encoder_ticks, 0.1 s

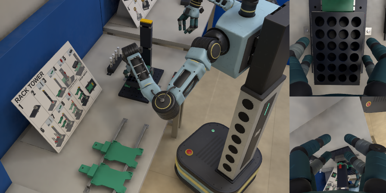R joints 44 36 -39 118 -107 101 66, 422 -87 155, 3 37 -93, -100 8 0, 22, tips 19 -19 131, 19 19 131, -19 20 131, -19 -20 131. L joints -21 61 20 125 81 -85 49, 377 312 91, 17 -36 -92, -90 -43 0, 99, tips 18 58 131, 19 -57 131, -19 -58 131, -19 57 131. Torso joints 620. Base. Camera -487 1135 1117, 50 -51 -70, -70 -71 0
2548,2458,1602,3385,831,3193,2794,22,19,-19,131,19,19,131,-19,20,131,-19,-20,131,1808,2740,2273,3473,2968,1086,2600,99,18,58,131,19,-57,131,-19,-58,131,-19,57,131,620,0,0,2048

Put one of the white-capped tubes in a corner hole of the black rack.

2548,2458,1602,3385,831,3193,2794,22,19,-19,131,19,19,130,-19,20,131,-19,-20,131,1815,2746,2283,3478,2980,1074,2609,99,18,58,131,19,-57,132,-19,-58,131,-19,58,132,620,0,0,2048
